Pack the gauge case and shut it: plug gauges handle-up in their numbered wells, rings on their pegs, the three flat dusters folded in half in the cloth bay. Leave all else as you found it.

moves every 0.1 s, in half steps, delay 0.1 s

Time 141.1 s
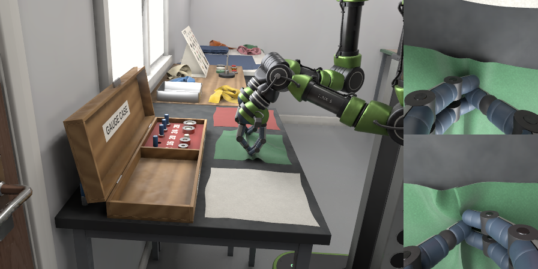C521 R545609544501600500600499495000t500492644i512500646m488500645e637569582 L542610502501600500400501505000t500503644i512500646m488500646e631569457

hold
Lm500497500
Lt500494498i500504498m500504498
Lt500497499i500502499m500502499
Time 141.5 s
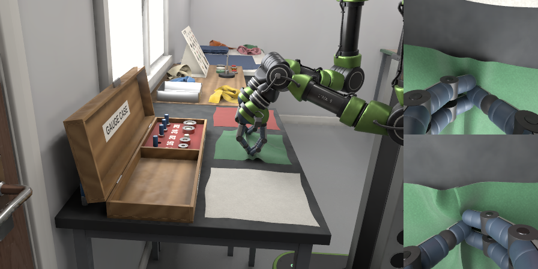C521 R545609544501600500600499495000t500492644i512500646m488500645e637569582 L542609502501600500400501505000t500504645i512497646m488497646e631569457

Lt500499500m500501500
Li500501500
Li500501500m500501500
Lt500500499i500501500m500500499
Lt500501500i500500499
Lt500500499
Lt500498499i500501499m500501499
Rm500488493 Li500502499
R504500501t500511494i500493495m500495496 Lt500505501i500495501m500495501
R507500502t500490500i500515501m500517501 L504498501t500524503i500479503m500478503
R509500502t500473502i500535502m500536502 L506496500501500502500t500540502i500465502m500465502
R511500503501500502500t500465502 L508496500i500463500m500463500
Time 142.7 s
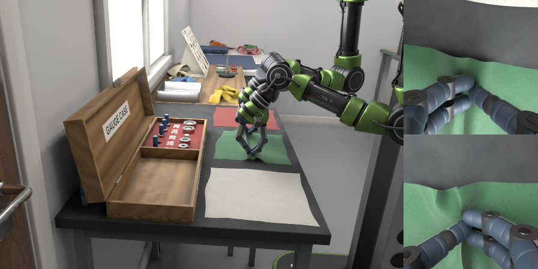C521 R545609544501600500600499495000t500492643i512503645m488503645e638569582 L542609502501600500400501505003t500510646i512491647m488491647e631569457

R511498501i500527501m500528501 L508496500t500526498i500473498m500470498
R511498503t500486500i500516499 L508498500501500502500i500484498m500478497
R509498502 Lm500491499
Lm500498500
